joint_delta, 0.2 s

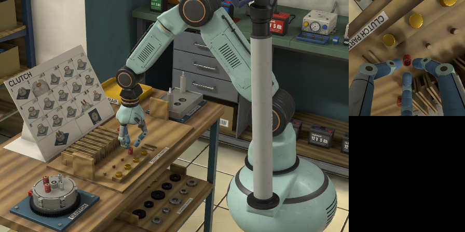R joints -5 28 111 -1 35 -21, 452 38 54, 0 0 -100, 89 45 0, 23, tips 0 -19 147, 17 10 146, -17 10 147. Torso joints 293. Base. Camera -476 1502 1049, 41 -79 -46, -88 -47 3

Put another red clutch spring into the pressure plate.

R499515502499482501500t500500500i500500500m500499500 B500500500
